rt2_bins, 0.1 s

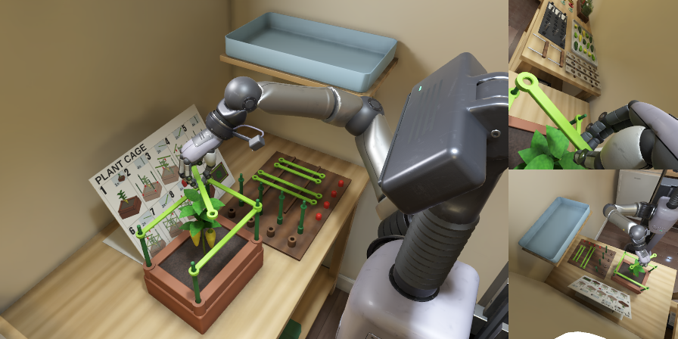R 486 -58 1120, 2 2 -100, 60 80 3, 6, tips 12 30 105, 19 50 105, 6 49 105, -8 29 53. Base. Camera 87 392 1657, 39 -65 -65, -85 -52 1

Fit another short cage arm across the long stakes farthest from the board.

0 132 142 124 128 128 142 255 128 128 128 128 128 128 128 128 128 128 128 128 128 128 128
